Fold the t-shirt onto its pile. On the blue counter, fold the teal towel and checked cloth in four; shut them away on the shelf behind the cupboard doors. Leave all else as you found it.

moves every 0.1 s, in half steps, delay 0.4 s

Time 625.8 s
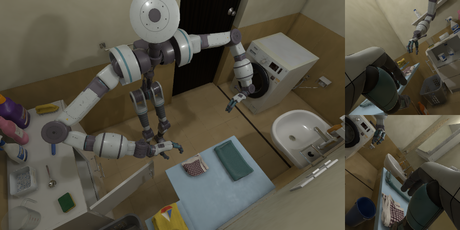C555 R525778373556582489580451536080t521508653i530608655m506608655e368708366 L642789477458577451550564558024t521464653i530420654m506419654e630688575

R539504536500518477500
R539504536500518477500
R539502536500520477500e543568505
R540504538502520476500e547572510
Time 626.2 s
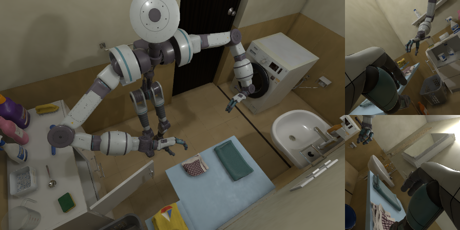C555 R534777379568570480573438529080t521508653i530608655m506608655e374712363 L642789477458577451550564558024t521464653i530420654m506419654e630688575

R542504538502522478500e551578515
R542504538502524478500e554582524
R541506540505524479500e556588530
R536504540505526479500e555588539
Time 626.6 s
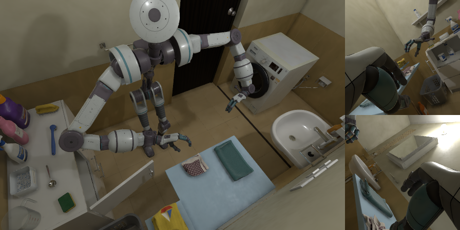C555 R543777386575559471565427520080t521508653i530608655m506608655e381725365 L642789477458577451550564558024t521464653i530420654m506419654e630688575

R532508539506526481500e556590545
R532508539506528481500e558588553
R531512542508530482500e561588560
R533508541508530482500e566586567
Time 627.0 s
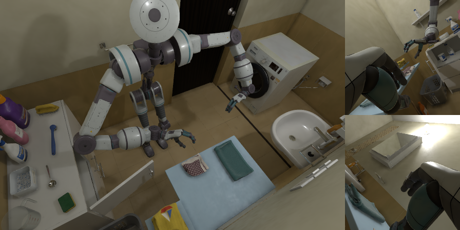C555 R552777394578548460555417507080t521508653i530608655m506608655e392741369 L642789477458577451550564558024t521464653i530420654m506419654e630688575

R533508541506532483500e568584573
R533508541507532485500
R533506541508534486500
R533508541506534487500
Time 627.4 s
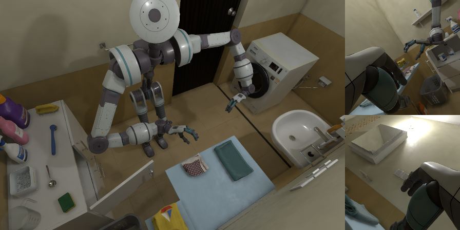C555 R558778401575540447543410493080t521508653i530608655m506608655e404759379 L642789477458577451550564558024t521464653i530420654m506419654e630688575

R531506537507532489500
R520504525504522494500
hold
hold
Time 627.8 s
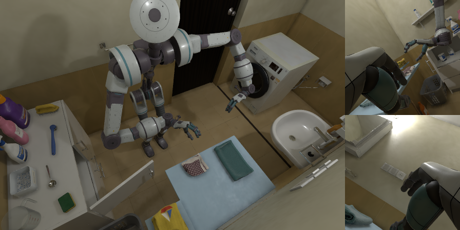C555 R564780408565535433529407479080t521508653i530608655m506608655e418775395 L642789477458577451550564558024t521464653i530420654m506419654e630688575

R499500498
hold
B501503500
B502509500
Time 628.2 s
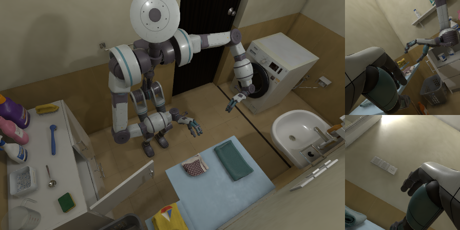C555 R568781413556535425521406472080t521508653i530608655m506608655e428784408 L642789478458576451550564558024t521464653i530420654m506419654e630688575

B504516500
B505523500
B507528500
B508532500
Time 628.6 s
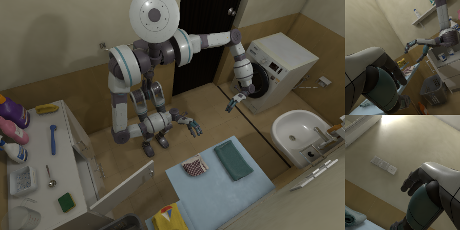C555 R568781413556535425521406472080t521508653i530608655m506608655e428784408 L642789477458577451550564558024t521464653i530420654m506419654e631688575

B508535500
B508536500
B509536500
B509535500
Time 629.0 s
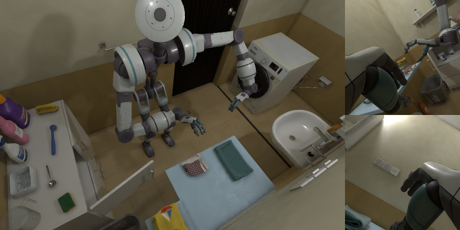C555 R576781416556535425521406472080t521508653i530608655m506608655e436784411 L650789481458577451551564558024t521464653i530420654m506419654e639688578

B508533500
B507530500
B506525500
B505519500
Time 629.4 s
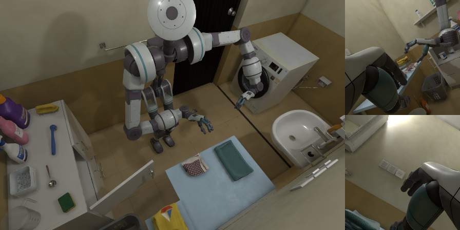C555 R590781421556535425521406472080t521508653i530608655m506608655e450784416 L664789486458577451550564558024t521464653i530420654m506419654e653688584

B503513500
hold
hold
hold
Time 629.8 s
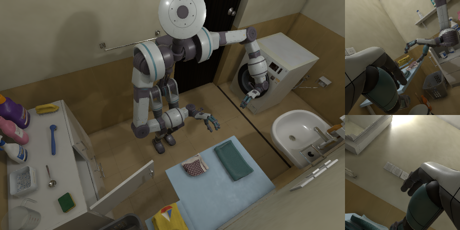C555 R603781426556535425521406472080t521508653i530608655m506608655e462784421 L677789490458576451550564558024t521464653i530420654m506419654e665688588

hold
hold
hold
R501504502e495506510 L501506502
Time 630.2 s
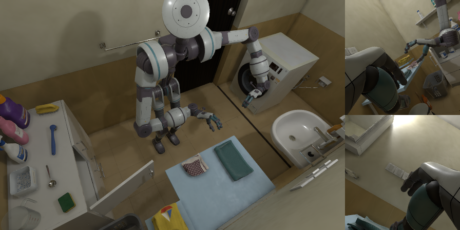C555 R606781427556535425521406472080t521508653i530608655m506608655e465784422 L680789492458576451550565558024t521464653i530420654m506419654e668688589

R497518503503500501500e480530542 L497518503501500502500e501512497
R496536506e467556570 L495534504503500501500e506522493
R497552508e464572580 L496550506503500501500e509532490
R500554504500500500500e471572575 L501552502e509538490
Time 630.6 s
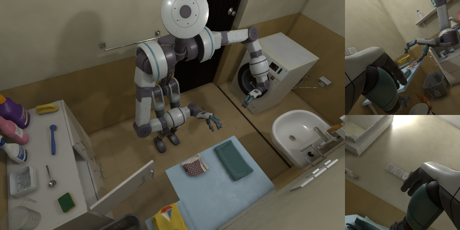C555 R606781427556535425521406472080t521508653i530608655m506608655e465784422 L680789491458577451550564558024t521464653i530420654m506419654e668688589

R501554502e477566562 L501554502e509542490
R502546499e485560546 L502546499e507536491
R502538499e489556534 L501538497e507530491
R502538499e491554533 L501538497e507530491
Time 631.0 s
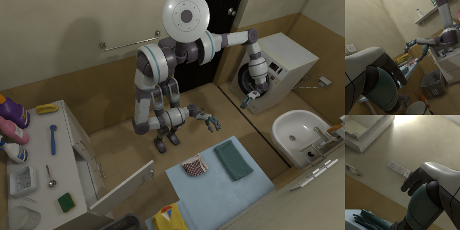C555 R605788428555537425522407471080t521508653i530608655m506608655e460793434 L679796493457577453550564559024t521464653i530420654m506419654e669692588

R501538497e492552531 L501538497e507530491
R502538499497498499500e492550529 L502538499e507530491
R502538499e494548528 L502538499e507530491
R501538497e494548530 L501540497497500499500e505534492
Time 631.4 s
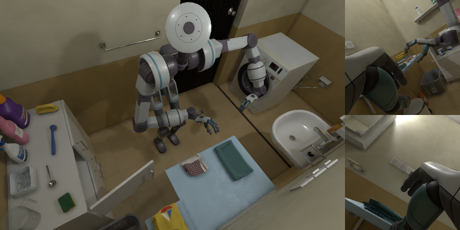C555 R605798428555537425522407470080t521508653i530608655m506608655e456806445 L679806493457577453550564559024t521464653i530420654m506419654e671700586

R501532497499500498500e497546531 L501534497e505528492
R501522497e498542529 L503520497e505516492
R502506499497500499500e500522522 L504506499
Re500506511
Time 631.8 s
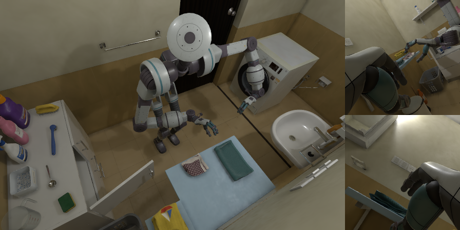C555 R605807428556536425522407471080t521508653i530608655m506608655e455817451 L679815492457577452550564558024t521464653i530420654m506419654e672706584

hold
R500504500
hold
R502502499t500499500i500501500m500501500
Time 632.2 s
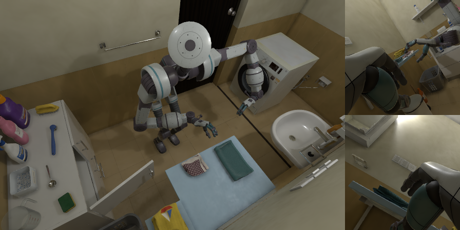C555 R606811427556535425522406472080t521508653i530608655m506608655e454825457 L680819492458577452550564558024t521464653i530420654m506419654e673710583

R503500492t500496500i500504500m500504500
R509498484502502499500
R516496475
R520496469499502498500
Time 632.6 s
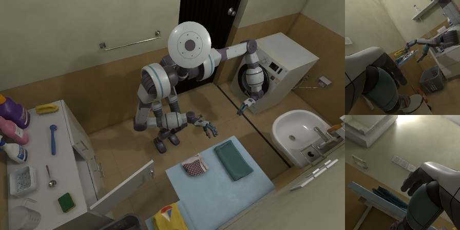C555 R606811427556535425521406473080t521508653i530608655m506608655e454824457 L680819492458577452551564558024t521464653i530420654m506419654e673710583

R524494463499504498500
R526494460
R526496460500502500500
R523498459
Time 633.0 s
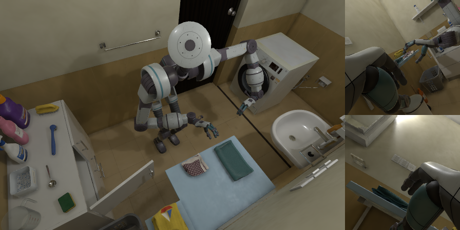C555 R607810424555535424521406472087t521504653i530612655m506612655e456825457 L680819492458577452551564558024t521464653i530420654m506419654e673710583

R522498457
R522500457
R522502457
R523504459
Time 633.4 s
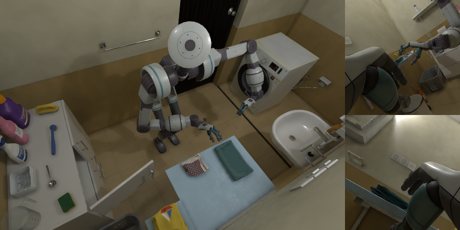C555 R613809416554534423519406472087t521504653i530612655m506612655e462826454 L680819492458577452550564558024t521464653i530420654m506419654e673710583

R520510462
R516514468
R512514476
R509516484
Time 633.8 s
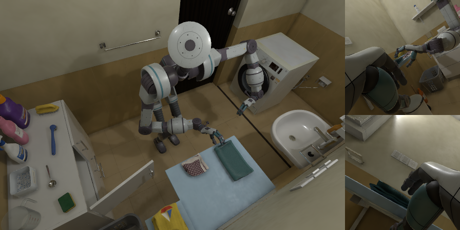C555 R617809407554534423519406472087t521504653i530612655m506612655e466826450 L680819492458577452551564558024t521464653i530420654m506419654e673710583

hold
hold
hold
hold
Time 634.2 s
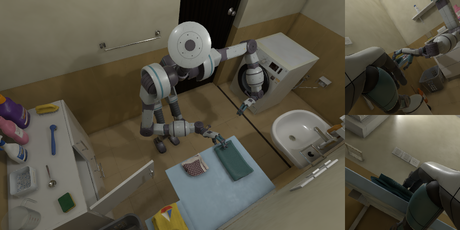C555 R621811400554534423519406472087t521504653i530612655m506612655e470826446 L680819492458577452550564558024t521464653i530420654m506419654e673710583

hold
R500502500
hold
R500504500
R500506500
R500508500
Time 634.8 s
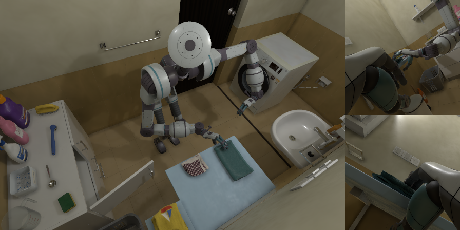C555 R622812400554534423519406472087t521504653i530612655m506612655e470826446 L680819492458577452550564558024t521464653i530420654m506419654e673710583

R500508500
R500508500
R500508500
R500508500
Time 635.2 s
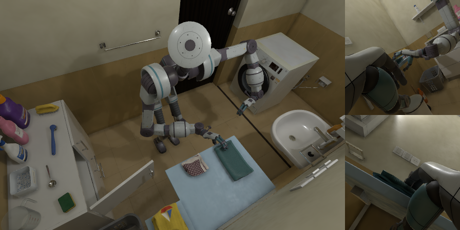C555 R622813400554534423519406472087t521504653i530612655m506612655e470826446 L680819492458577452550564558024t521464653i530420654m506419654e673710583

R500508500
R500508500
R500510500500502500500
R498510501
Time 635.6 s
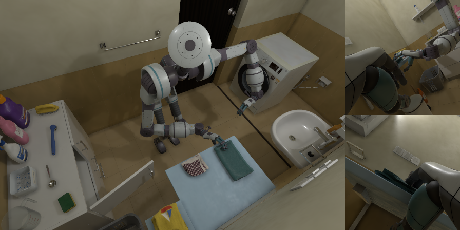C555 R622815400554534423519406472087t521504653i530612655m506612655e470826446 L680819492458577452550564558024t521464653i530420654m506419654e673710583

R501510502
R500508500
R500500500m500499499
Ri500498500m500498499
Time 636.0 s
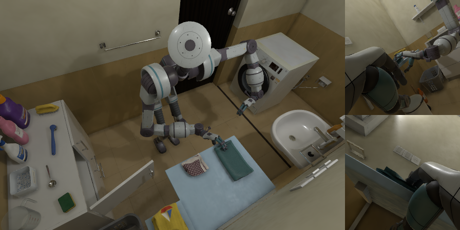C555 R622816400554534423519406472088t521504653i530612655m506612655e470826446 L680819492458577452550564558024t521464653i530420654m506419654e673710583

R500498500i500497500
hold
Ri500497500m500497500
hold
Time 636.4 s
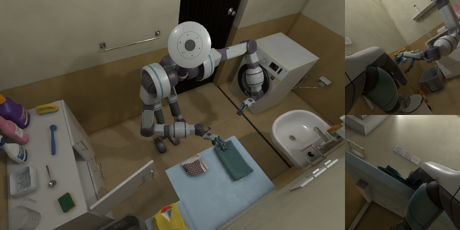C555 R621817400554534423519406472090t521504653i530614654m506614655e470826446 L680819492458577452550564558024t521464653i530420654m506419654e673710583

hold
R497502503
R496502506498500501500
R495502510i500498501m499497501
R493504511497500499500
R492504514497500497500i500497501
R492504514
